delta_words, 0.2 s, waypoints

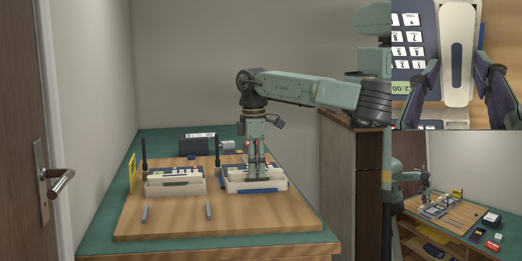R 148 363 1347, 0 100 1, 3 1 -100, 50. Base. Camera 436, -1 18 98, 100 5 0

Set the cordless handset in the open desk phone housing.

R up 10
